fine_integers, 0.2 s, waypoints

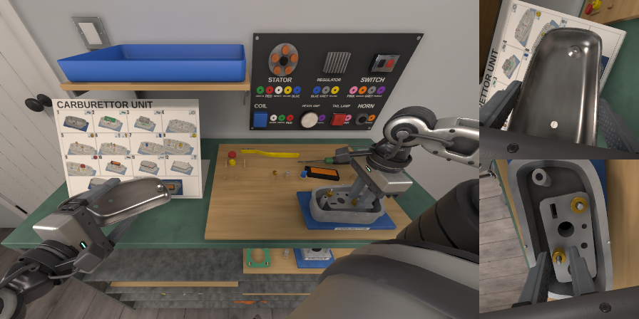R 177 -449 88, 0 1 -100, 86 -51 -1, 23. L 446 45 135, 71 -68 -20, -25 3 -97, 89. Base. Head -33 40. Camera 111 -46 450, 64 -42 -64, -54 -84 0
17655,-44888,8779,-27216,-15527,3,2315,44606,4498,13494,-10035,19203,-16694,8898,0,0,0,-5751,6978

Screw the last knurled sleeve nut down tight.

17665,-44891,8792,-22261,-22033,-31,2315,44588,4501,13594,-10016,19187,-16707,7905,4,0,0,-5746,6976
